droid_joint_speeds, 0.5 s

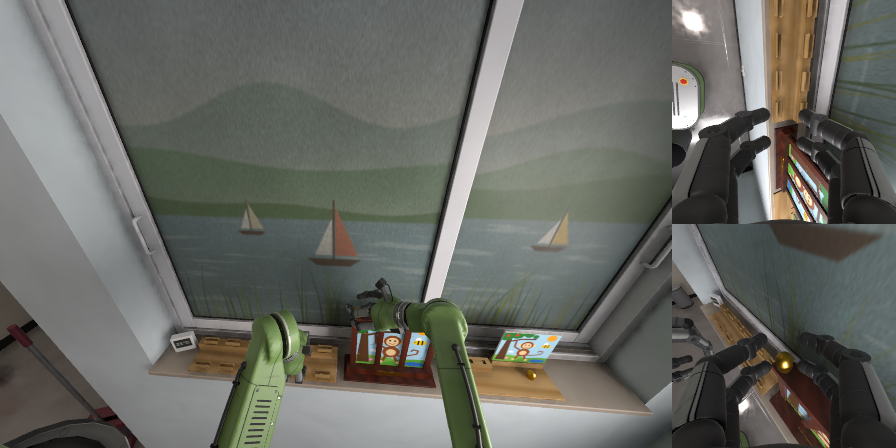R joints -15 -13 78 53 67 -88 74, 587 99 1195, 41 76 -50, 88 -47 0, 35, tips 19 -26 146, 18 25 147, -18 24 147, -18 -24 146. L joints 2 -52 89 89 132 125 -36, 452 229 1109, 41 8 -91, 89 19 42, 31, tips 19 24 147, 18 -24 147, -18 -24 146, -18 24 147. Torso joints 824. Base. Camera 121 27 1701, 86 25 -45, 28 -96 0

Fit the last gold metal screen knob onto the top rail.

[0.39, -0.17, 0.21, 0.07, 0.40, -0.41, 0.00, 0.74, 0.000, 0.002, 0.000, 0.000, -0.002, 0.000, 0.000, 0.000, 0.000, 0.000, 0.000, 0.000, 0.00, 0.01, 0.00, -0.01, 0.00, 0.00, 0.00, 0.75, 0.000, 0.000, 0.000, 0.000, 0.000, 0.000, 0.000, 0.000, 0.000, 0.000, 0.000, 0.000, 0.000, 0.000, 0.000, 0.000]
